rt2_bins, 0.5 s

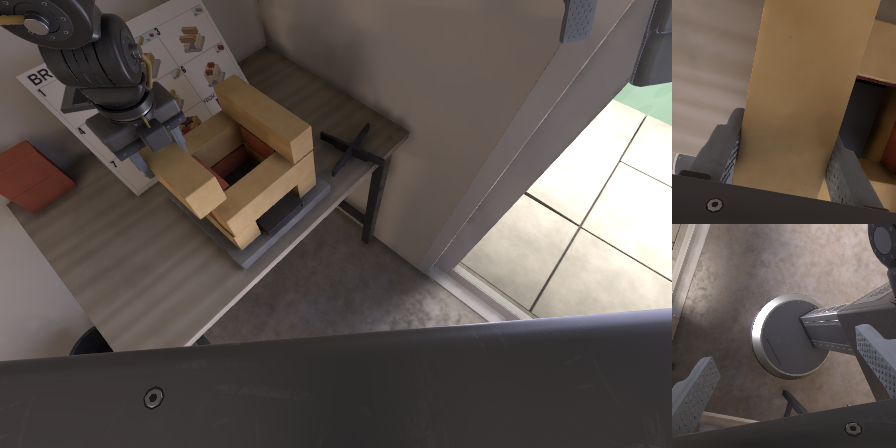R 322 -214 1246, -41 -21 -89, -90 25 35, 110. L 491 261 959, 11 12 -99, 69 -72 -1, 57. Base. Camera 117 -5 1380, 47 -4 -88, -8 -100 0

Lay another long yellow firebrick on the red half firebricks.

0 128 128 128 128 128 128 0 138 114 129 128 128 128 147 128 128 128
